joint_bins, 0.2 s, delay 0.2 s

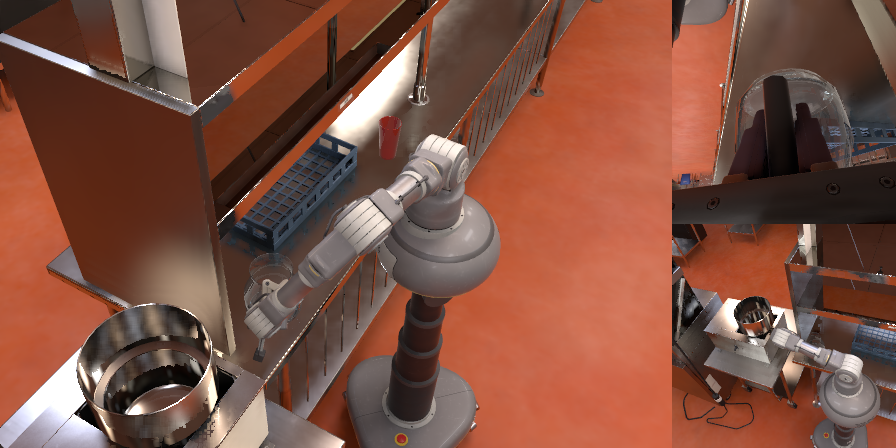R joints -43 73 -29 84 0 53 132, 490 92 111, -15 -59 -79, 97 -26 0, 24. Torso joints 439. Camera 633 1176 1563, -19 -67 -71, -97 26 2

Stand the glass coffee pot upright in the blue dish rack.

128 128 128 128 128 128 128 1 144
